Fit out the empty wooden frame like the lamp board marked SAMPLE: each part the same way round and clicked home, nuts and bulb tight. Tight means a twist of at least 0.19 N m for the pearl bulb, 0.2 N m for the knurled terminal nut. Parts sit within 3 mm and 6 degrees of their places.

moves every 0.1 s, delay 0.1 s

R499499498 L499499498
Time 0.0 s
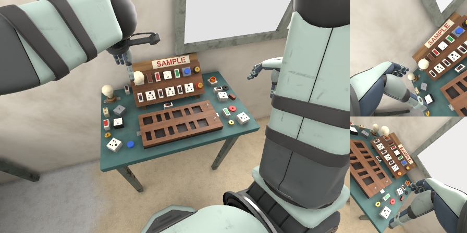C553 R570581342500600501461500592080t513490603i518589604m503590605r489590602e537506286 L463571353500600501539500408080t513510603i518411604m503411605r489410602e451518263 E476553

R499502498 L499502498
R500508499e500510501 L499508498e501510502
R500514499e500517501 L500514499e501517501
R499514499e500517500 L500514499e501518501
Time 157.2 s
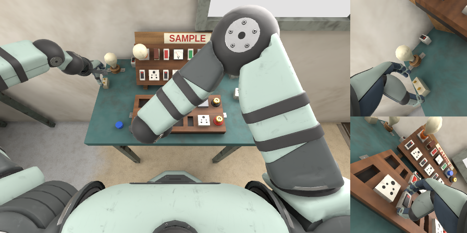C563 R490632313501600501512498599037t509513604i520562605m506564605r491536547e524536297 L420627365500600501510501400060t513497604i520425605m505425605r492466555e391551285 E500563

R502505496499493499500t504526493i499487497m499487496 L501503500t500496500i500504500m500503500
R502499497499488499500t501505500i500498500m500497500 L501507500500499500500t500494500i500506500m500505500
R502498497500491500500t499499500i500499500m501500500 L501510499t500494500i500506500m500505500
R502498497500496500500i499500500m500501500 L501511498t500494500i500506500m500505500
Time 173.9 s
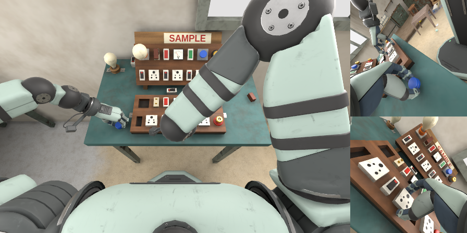C563 R502631311501600500501500600052t510508604i521572605m507574605r492535549e532527294 L443637312500600501400500501024t512481605i520443606m505444606r492466556e379560267 E500563

Rt502499500i499501500m499500500r500498505 L501500500t501488497i499506498m500504498r500500499
Ri499498500m499498500r500499504 Lt502477494i499511497m500507497r500500497
Rt501501500i500497500m500497500 Li499511497m500507496
Rm500498500 Lm500508497
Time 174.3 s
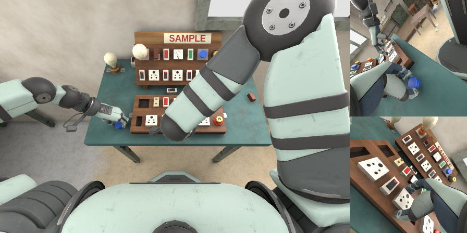C563 R502631311501600500501500600053t512507604i520572605m505573605r492533554e533527294 L443637312500600501400500501021t512479604i521444605m505445605r492466554e379560268 E500563

R501498499t501498500i500502500m500501500 L501497499i498512497r500500498
R502487500t500496500i500504500m500503500 L503487499r500500498
R506475501500499500500 L507476501r500500498e500496499
R520470507500498500500m500502500r500500501 L522471505
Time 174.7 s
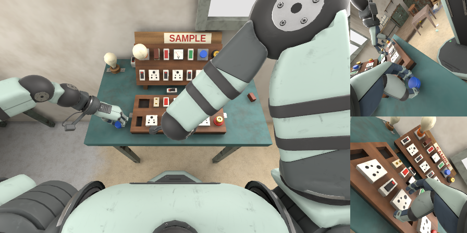C563 R503628311501600500501500600057t512505604i520575605m506574605r492533555e534526293 L444634312500600501400500501021t512479604i521444606m505445605r492466552e379559267 E500563

R535471515500498500500 L539472509r500500498
R547477525500497500500e575494497 L553477513
R552484531500496500500 L560482516
R552490536500496500500 L562486516r500499498
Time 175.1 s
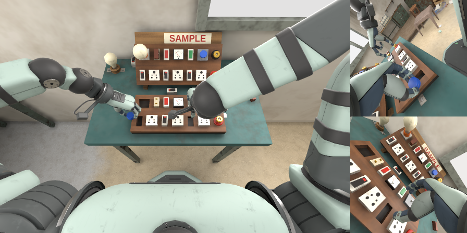C563 R518617320501600500497500600060t512503604i520576605m506575605r492533556e557518291 L461623317500600501400500502021t512479604i521444606m505446605r492466550e385553276 E500563

R550492539500496500500 L562488515
R548494541500496500500 L561491514t503480494i498512496e547493540
R546497543501496500500 L562493515r500499499e549497537
R545500546501496499500 L563494516e553498533
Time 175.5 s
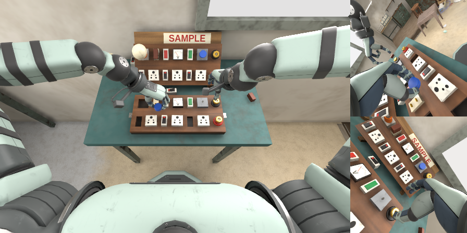C563 R538614337501600499491501600060t512503604i520576605m506575605r492533556e587526285 L488619323500600501400500502021t512479604i521444606m505446605r492465548e402547294 E500563

R543502547500497499500 L562496516e556500528
R540504549500497500500 L561499515r499499499
R538505549501497500500 L559501514t503479493
R536509549501497500500 L550504512t504476492i498513495m500509496
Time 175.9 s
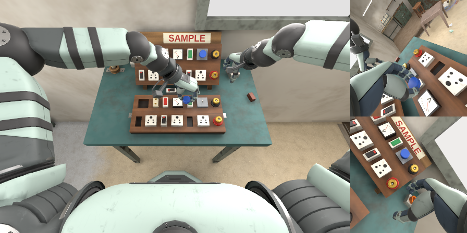C563 R556615358500600499486501599060t512503604i520576605m506575605r492533556e598535283 L514618330500600500400500501021t512479604i521444606m505446605r491464547e426547305 E500563

R532512546501497499500 L538507509t504474491i497515495m500510496
R523516535 L521509505t504473490m500511495
R514519523501499500500 L507509501t503480494i498512496m500507497
R505517510 L499505499t502481494
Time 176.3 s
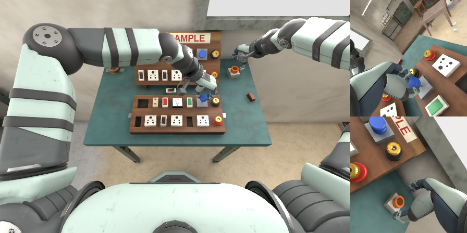C563 R569623376501600499482501598060t512503604i520576605m506575605r492533556e594544291 L529621333500600501400500501021t513479604i520444605m506446605r491464547e443550309 E500563

R501512502
L499499499
R499501498
L499500499
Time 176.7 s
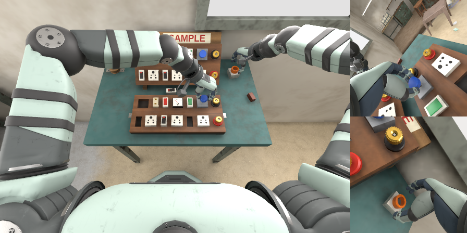C563 R569626377500600500482500598060t512503604i520576605m506575605r492533556e594546292 L529622333501600501400501501021t513479604i520444605m506446605r491464547e443550309 E500563

hold
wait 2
R498498499
L497499499
R498498499
